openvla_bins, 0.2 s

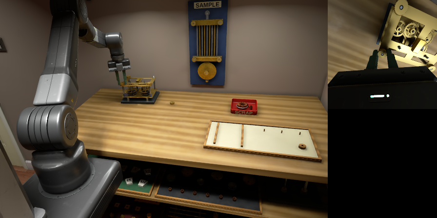R -224 -144 1301, 8 88 47, 97 -17 16, 22. Base. Camera 592, -8 -88 -47

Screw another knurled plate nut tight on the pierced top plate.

128 128 128 128 128 128 86 128 128 128
